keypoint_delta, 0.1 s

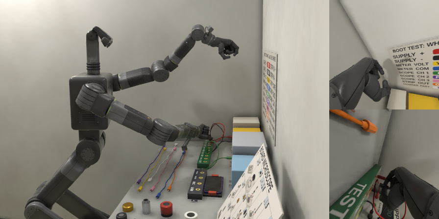R 245 533 1656, 89 42 19, -20 -4 98, 0, tips 17 37 105, 19 57 106, 6 45 62, -10 43 56, -22 42 51. L 347 81 1576, 39 90 -18, -89 32 -32, 8, tips 18 -30 106, 18 -64 108, 6 -43 74, -10 -40 66, -22 -39 59. Base. Camera 1339, -1 21 98, 100 5 0

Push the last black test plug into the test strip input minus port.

R499498501500500496498500504t502513494i503488494m500500500r500500500l501500500 L499500500497502498505499501t500500500i500500499m500500500r500500499l500500500 B500500500
